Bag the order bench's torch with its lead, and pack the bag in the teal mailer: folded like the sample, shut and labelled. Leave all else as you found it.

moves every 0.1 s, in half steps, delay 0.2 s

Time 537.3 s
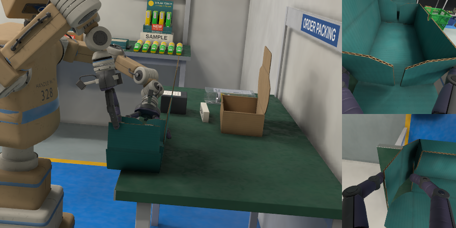C516 R475607598529595486503514599043t500469646i500528647e449524558 L490636674492540409401486503126t500591636i500409635e449589769

R497504479523500498500e481512426
R496508463543500499500e467542367
R495510450558500498500
R495516442567500499500
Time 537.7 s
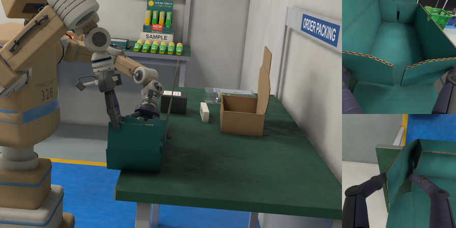C516 R475608596529595493503507600038t500473646i500528647e447525551 L490636674492540409401486503126t500591636i500409635e449589769

R491522440569500499500t500499500
R488528443569500499500
R487532444571500497500
R480536445571502497500t500499500
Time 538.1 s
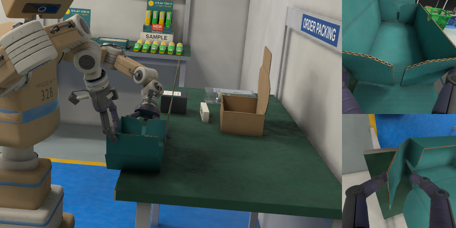C516 R474612586530588537502461592038t500473646i500528647e429551512 L490636674492541409401486503126t500591636i500409635e448589769

R461540449568502497500e349596492
R452550457565502497500
R457570468560500497500
R470588479548500496500e500496500
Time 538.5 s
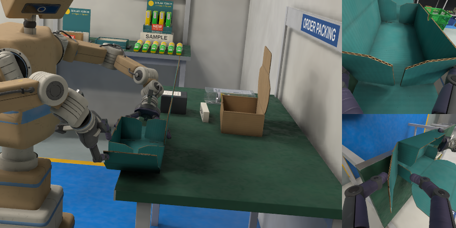C516 R469619576530558576502420560040t500472646i500528647e395579501 L490636674492541409401486503126t500591636i500409635e449589769

R485592489533502497500e554482491
R493590495523502498500
R496588498518502499500e622510502
R496580498517502498500e623546515
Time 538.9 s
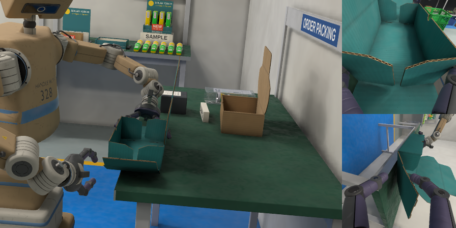C516 R462636571531526591501404527040t500472646i500528647e391581501 L490636674492541409401486503126t500590636i500409635e449589769

R497578503520500498500e599590531
R498570507520500498500e553614540
R497568508521502499500e512628549
R498544504514504501500e493594536
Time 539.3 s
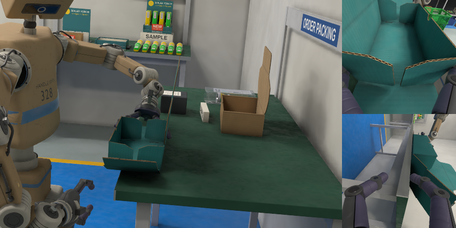C516 R462655570531513594500401514040t500472646i500528647e415590504 L490636674492541409401486503126t500590636i500409635e449589769

R499518501
hold
R503496503
hold
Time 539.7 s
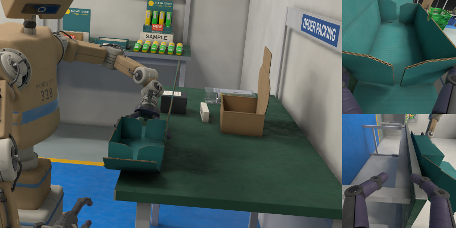C516 R461665570531504595500400504040t500472646i500528647e416609511 L490636674492541409401486503126t500590636i500409635e449589769

Rt500496501i500504501
Rt500483504i500517503
Rt500468504i500530503
Rt500464500i500535500
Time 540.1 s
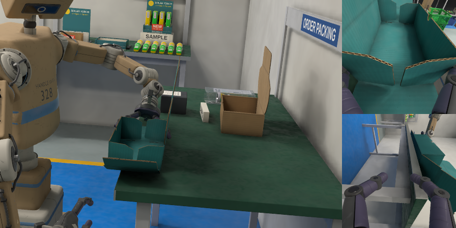C516 R461665571532504595500400504044t500470647i500530647e416609511 L490636674492541409401486503126t500590636i500409635e449589769

Rt500472497i500532497
Rt500484496
Rt500490497
hold
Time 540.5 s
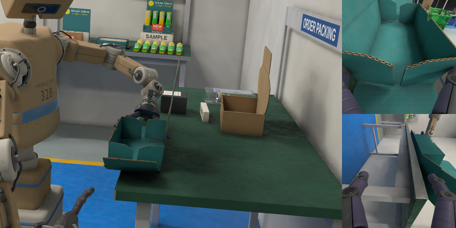C516 R461665571532504595500400504120t500431648i500568648e416609511 L490636674492541409401486503126t500590636i500409635e449589769

Rt500497499
Rt500503500i500498499
R506496503t500514500i500488499
R515496508501500499500
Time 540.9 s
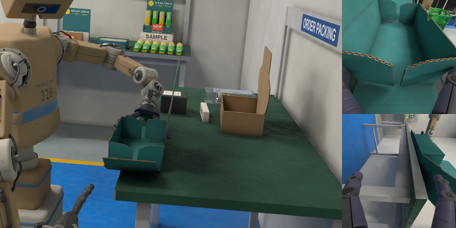C516 R461665571532504595500400504126t500424646i500574647e416609511 L490636674492541409401486503126t500590636i500409635e449589769

R525496510t500511500i500489500
R532498511503500500500t500507500i500488500
R536498510t500506500i500487500
R536498510503502500500t500505500i500488500
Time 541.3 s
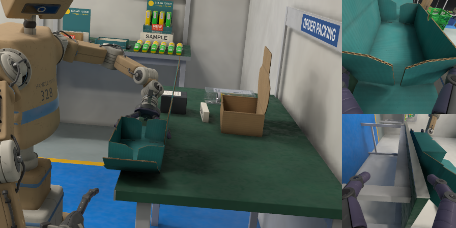C516 R466665572532503595500400503105t500439646i500560646e418610512 L490636674492541409401486503126t500590636i500409635e449589769

R534490510t500505500i500488497
R528482510503500500500t500507500i500488492
R517472506t500508500i500487488
R505462506t500509500i500488487
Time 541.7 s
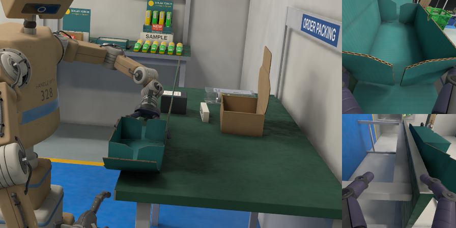C516 R473664574532501595500400500083t500446646i500545645e420613515 L490636674492541409401486503126t500590636i500409635e449589769

R501454504497500500500t500509496i500496493
R500454506t500508493i500497495
R500452508496500498500t500508490i500499498
R500452511494500500500t500511487
